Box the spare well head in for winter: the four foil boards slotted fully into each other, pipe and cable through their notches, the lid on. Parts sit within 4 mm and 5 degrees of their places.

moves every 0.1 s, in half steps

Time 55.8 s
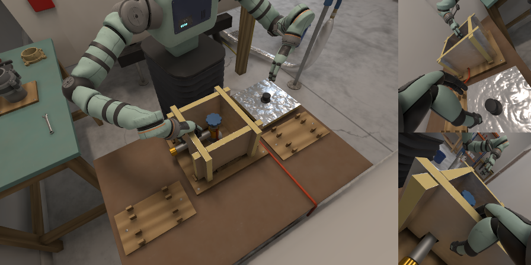C555 R480649350505600504587494549036t512516605i518564605m503564605e397605371 L565641416500600500554500584052t513493605i517429606m503428605e584632497

L479586488498510499500e444554500
L487568494500506500500e454540502
L492546497500504500500
L496522499
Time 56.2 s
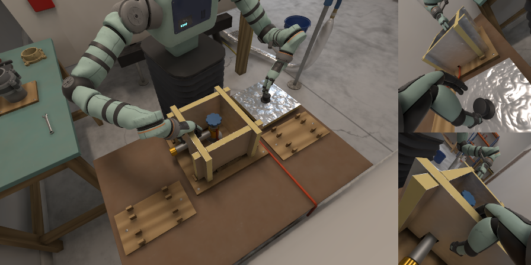C555 R480649350505600504587494549036t512515605i518564605m503564605e397605372 L562655415500600500558500581052t513493605i517429606m503428605e574641497

hold
hold
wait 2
L502498504
R500496503
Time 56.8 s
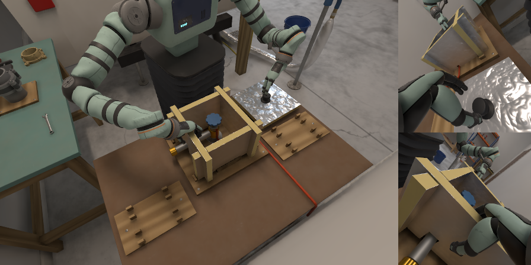C555 R480649350505600504587494549036t512515605i518564605m503564605e397605372 L563655415500600500558500581052t513493605i517429606m503428605e574642498

L502496504
hold
hold
R500472503 L500518500t500497500m500502500
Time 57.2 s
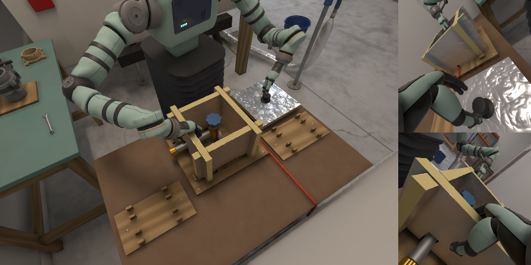C555 R480648350505600504587494549036t512515605i518564605m503564605e397605371 L563656415500600500558500581052t513493605i517429606m503428605e574642498

R500446503 L500540500i500503500m500504500
R500426503 L499544502t500497500
R500416503 L499538502498502499500
R499426502 L499520502t500496500
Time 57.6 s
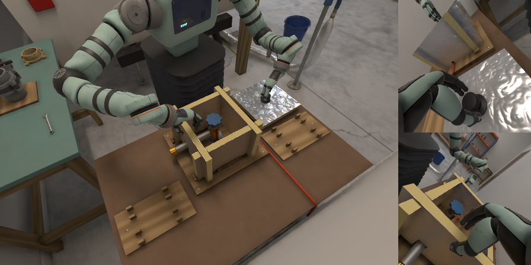C555 R480632350505600503587494549036t512515605i518564605m503564605e396597370 L563665414500600500559500581046t513490605i517431606m503432605e569645499

R500446503 L498504503t500499500
R500470503 Lt500497500i500503500m500502500
L500498503t500501500i500501500m500501500
hold
Lm500499500
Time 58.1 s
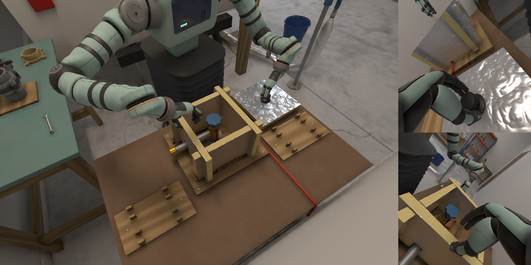C555 R480627350505600504587494549036t512515605i518564605m503564605e396593369 L563665415500600500559500581043t513488605i517433606m503433605e569646500

Lt501494500i501506500m500505500
Lt501491500i501506500m500504500
Lt501491500m500504500
Lt501493500i500505500m500504500
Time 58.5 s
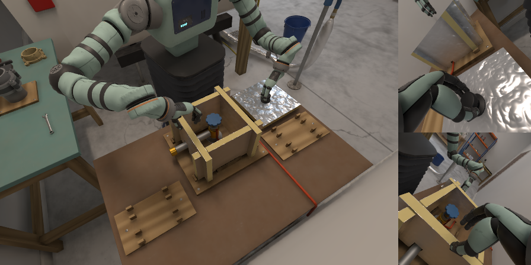C555 R480627350505600504587494549036t512515605i518564605m503564605e396593369 L563665415500600500559500581031t514481605i518438606m503437606e569645500

Lt501492499i500505499m500504500
Lt501489498m500504500
Lm500504500
Lt500489498m500505500
Lt500489498i499505500
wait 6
L500500500
hold
hold
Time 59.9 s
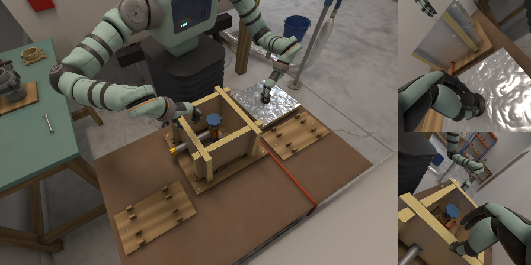C555 R480627350505600504587494549036t512515605i518564605m503564605e396593369 L562665414500600500559500581029t514480605i518438606m503438607e569645500

R482494495499504502500 L500478503e505496493
R460490487499510502500 L499454502e518488488
R437484482499516502500 L496432499e531476483
R420482478498518503500 L492418497e540464474
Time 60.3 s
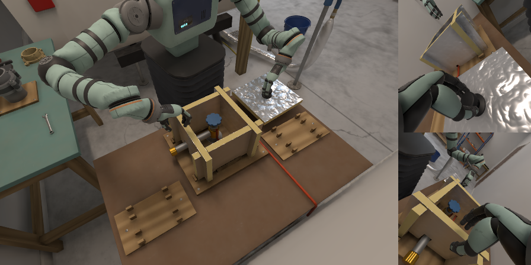C555 R470625346504600502591495540036t512515605i518564605m503564605e389589372 L562654414501600500559500581029t514480605i518438606m503438607e573643498

R412482475497520505500e449456538 L489406492e546454466
R414484473498522503500e455452539 L484400489e547446457
R416484473499522504500e462450540 L485398487e547440455
R420482475498518506500e469478534 L483400486e542436454
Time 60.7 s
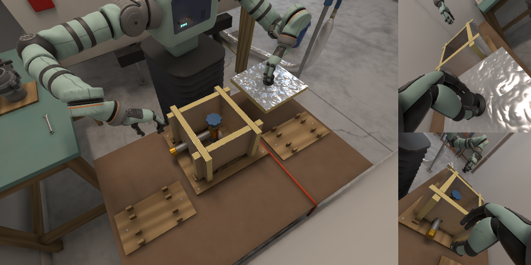C555 R451622339502600500597498525036t512515605i518564605m503564605e378577382 L559633411501600500559500581029t514480605i518438606m503438607e583631489

R437486482499514504500 L477404481e534434448
R456490489500510503500 L467410474500502503500e523434440
R478494497499506502500 L453426462e505444430
R493496503499502502500 L440446450e486458422
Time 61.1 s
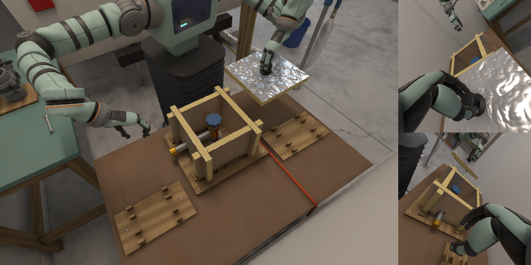C555 R443621337501600500598499519036t512515605i518564605m503564605e375577386 L550616403500600500560500580029t514480605i518438606m503438607e588617476

L431470442e469476422
L426488438e455490425
L423498439e446498430
L422504438497502500500e441498434
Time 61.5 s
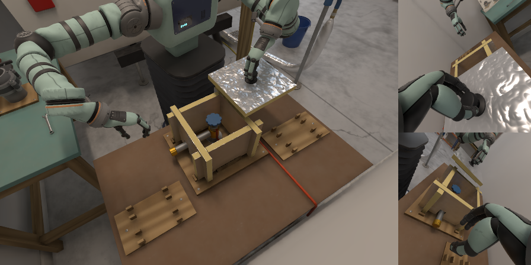C555 R443621337500600500598500519036t512515605i518564605m503564605e375577386 L533614389500600501560499580029t514480605i518438606m503438607e580612459

L422504438e436496438
L422504438
L422504438e449472447
L424506437e463452452
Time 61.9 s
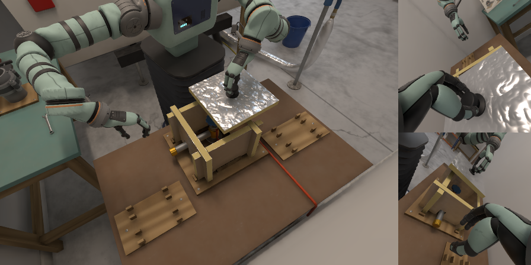C555 R443621337500600500598500519036t512515605i518564605m503564605e375577386 L516615374500600501561499580029t514480605i518438606m503438607e567608446

L426504438497502500500e463440455
L429502441e457440457
L445502454e457460467
L462502471
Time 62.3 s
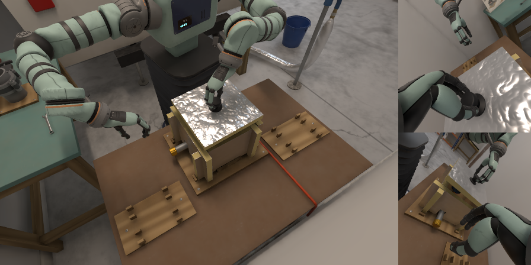C555 R443621337500600500598500519036t512515605i518564605m503564605e375577386 L502616362500600501561499579029t514480605i518438606m503438607e558596437

L482500487
hold
hold
hold
